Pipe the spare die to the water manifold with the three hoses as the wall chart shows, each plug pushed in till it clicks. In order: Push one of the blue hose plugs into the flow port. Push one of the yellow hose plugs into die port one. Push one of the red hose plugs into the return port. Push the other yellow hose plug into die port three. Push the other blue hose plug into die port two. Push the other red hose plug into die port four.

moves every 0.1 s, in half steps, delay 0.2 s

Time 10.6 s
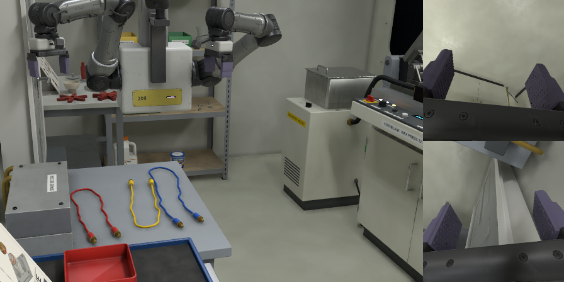C519 R376587647502600496434499425094e417537718 L508589678499600499448500586094e553559745

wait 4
Re501492498 Le503494499
R500502500
Re504488498 L500502500e506492499
Re504488498 Le506490499
Re502484497 Le506488499
Re502486497 Le506490499
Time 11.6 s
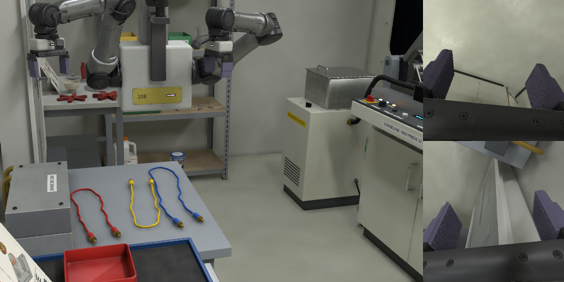C519 R376587647502600496434498425094e418534718 L508589679499600499448500585094e554557745

Re503482495 Le506486499
Re503480495 Le507486497
Re503480495 Le508484498
Re504478493 Le507484497
Re504476493 Le507482497
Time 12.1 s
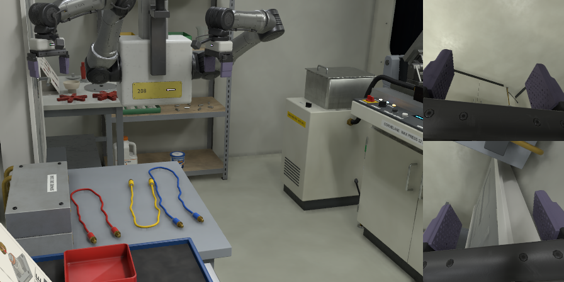C519 R376587647502600496434499425094e419529716 L508589678499600499448500586094e556553745

Re503476492 Le507480497
Re503474492 Le507480497
Re504472490 Le508478495
Re502472489 Le508478495
Re502472489 L500502500e508478495
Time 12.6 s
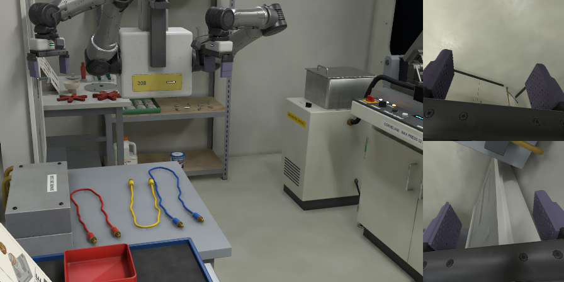C519 R376587647502600496434499425094e419522714 L508589678499600499448500586094e558547744

Re502470489 Le508476495
Re500468488 Le508476495
Re500470488 Le508476495
Re501472487 Le506476494
Re500470486 Le506476494
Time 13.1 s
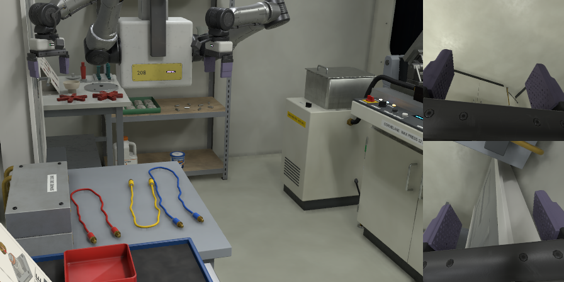C519 R376587647502600496434499425094e420514711 L508589678499600499448500586094e560541742

Re500470486 Le506476494
Re500470486 L500500500e504476493
Re498472485 Le504476493
Re498472485 Le504476493
Re496472483 Le504476493
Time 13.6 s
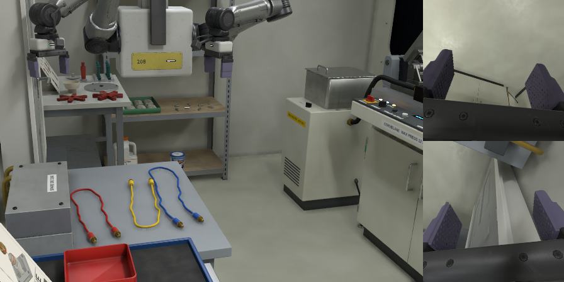C519 R376587647502600496434499425094e420506707 L508589678499600499448500586094e561534741

Re496472483 Le503476492
Re496472483 Le503476492
R500500500e493472484 Le503476492
Re493474484 Le503478492
Re496476483 Le503478492
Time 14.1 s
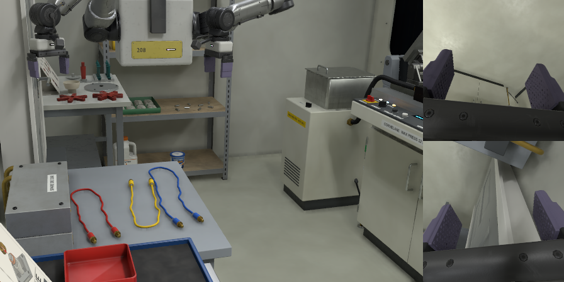C519 R376587647502600496434499425094e418498702 L508589678499600499448500585094e562528739

Re495474482 Le501478491
Re493474481 Le501476491
Re492474483 Le501478491
Re492476483 Le500478493
Re492478483 Le500478493
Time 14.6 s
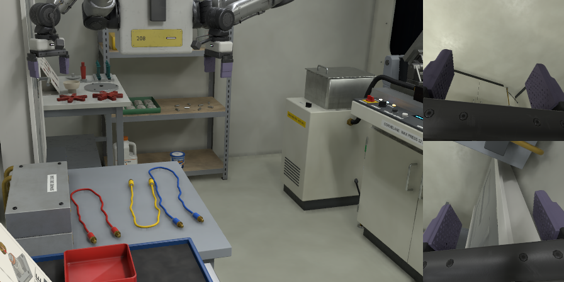C519 R376587647502600496434499425094e417491698 L508589678499600499448500585094e562521736

Re493478484 Le500480493
Re493480484 Le500480493
Re492480483 Le500480493
Re490478482 Le498480492
Re490478482 Le498480492
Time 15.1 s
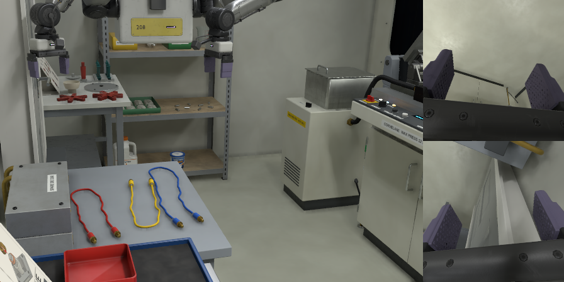C519 R376587647502600496434499425094e415485693 L508589678499600499448500586094e562516734

Re490480482 Le498480492
R500498500e489480484 L500498500e498480492
Re491482485 Le497480493
Re492484486 Le497482493
Re491488487 Le497486493
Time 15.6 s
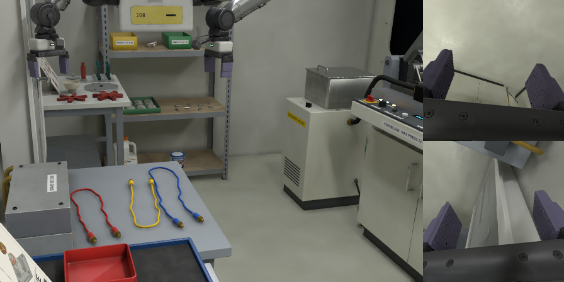C519 R376587646502600496434499425094e412480688 L508589678499600499448500585094e561510732

Re492488490 Le498488496
Re494490491 Le498488496
Re498492492 Le498488496
Re503494492 Le498490496
Re503496492 Le499492497
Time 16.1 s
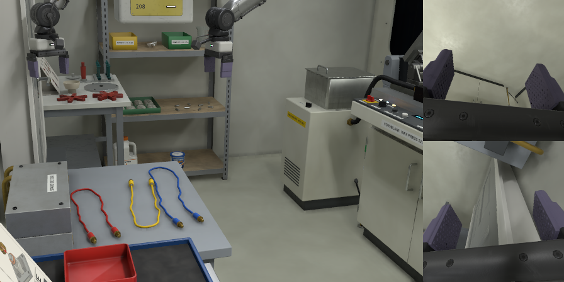C519 R376587647502600496434499425094e410477685 L508589678499600499448500586094e561507730

Re501496494 Le499492497
hold
Re502498497 L500498500e498494499
Le500490500
hold
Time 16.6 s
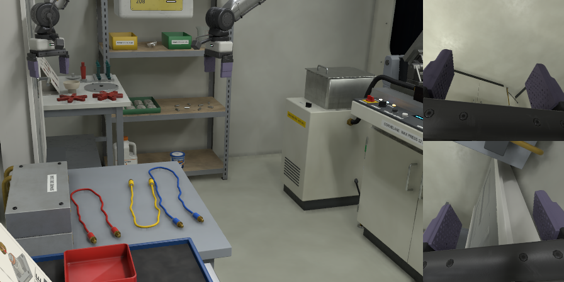C519 R376587647502600496434499425094e411477683 L508589679499600499448500585094e560505730

R500498500e501498498 Le500498500
R500498500
hold
hold
hold
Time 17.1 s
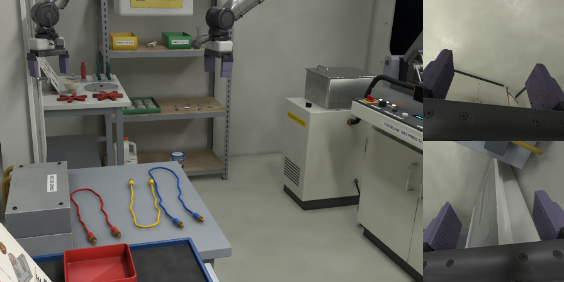C519 R376587646502600496434499425094e411476683 L508589678499600499448500585094e560504729

hold
L500500500
R500500500e502500497 Le498498499
Re503500495 Le499494497
R500502500e503498492 Le498492496
Re504498490 L500502500e496490495
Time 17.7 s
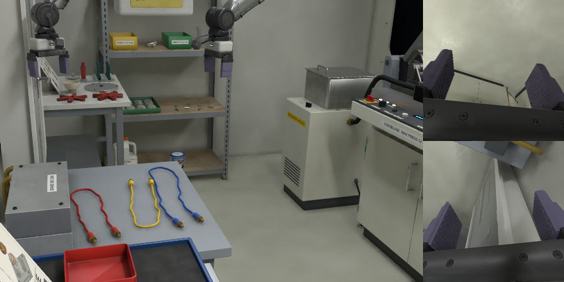C519 R376587646502600496434499425094e411476682 L508589678499600499448500585094e560504729

Re504496490 Le494486494
Re504498490 Le494486494
Re504496490 Le494486494
Re502496489 Le494486494
Re501496491 Le493486496
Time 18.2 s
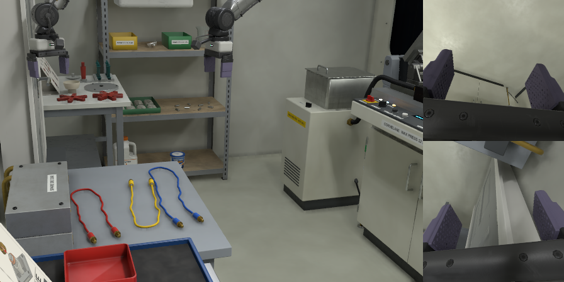C519 R376587647502600496434499425094e412476680 L508589678499600499448500586094e558500728

R500500500e503496492 Le493486496
Re501496494 Le493486496
R500498500e500496496 L500498500e493488496
Re502498497 Le497492498
L500498500
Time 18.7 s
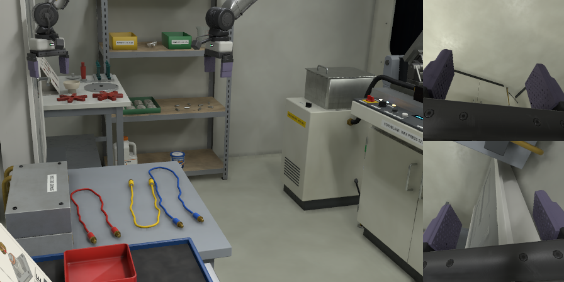C519 R376587646502600496433499425094e413475678 L508589678499600499448500586094e556497726

hold
hold
hold
hold
hold
R503504511498500499500e504500500 L478510510501498513500
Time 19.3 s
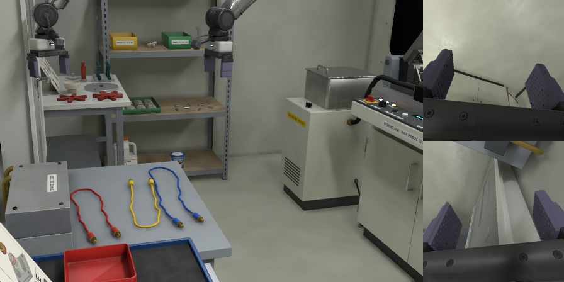C519 R376587647502600496434499425094e413475677 L508589678499600499448500585094e556496726

R507512523496500495500e509506501 L448522522502498527497
R510522537495500492500e513514501 L417530535502494542500
R511526547494498491500e515518502 L394532542503490556494
R513526551492498490500e527530505 L381522543501484567500
R513528551492500490500e541546509 L379510542500476571497
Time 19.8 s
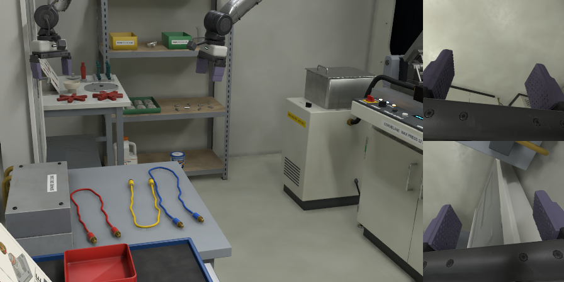C519 R377590653506600493434499425094e415477678 L494594684475597500447486584088e558507729

R514528549492500490500e548554514 L392496534499468573500
R514528549492500490500e547560515 L407486524499460573497
R513528551492498490500e544566520 L430478513500452568500
R513526551492498490500e535562520 L453474504499446561497
R514526549492500490500e531562522 L483476497501440555500
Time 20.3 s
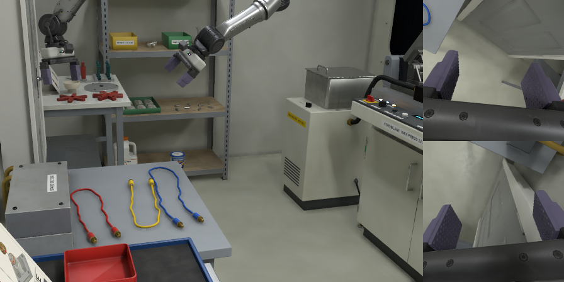C519 R381598666516598485434499425094e428493682 L465594693423561484446450568082e561532744

R514528549492500490500e523558519 L507484493502434549497
R515528552492500490500 L535494493505428541500
R512526548492500490500 L558506494508426536496e510536563
R513528551492498490500e513556520 L579524505514424527500e510540575
R512528552492498490500e516562527 L594538519519424519500e512532571
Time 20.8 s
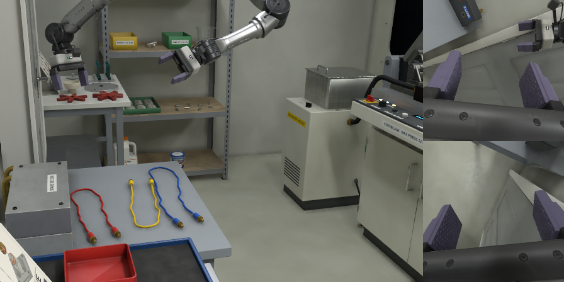C519 R385605680525594478434499425094e432507686 L466590691428526436444423531072e563545761

R515528552492500490500 L605546533522426509500e512522567
R512526548492500490500 L606554545524430503495e512518564
R511526550492500490500 L603556558526436500500e511512561
R513528551492500490500 L598554569527442498500e512508557
R514528549492498490500e508558533 L593552577528448494500e512504552
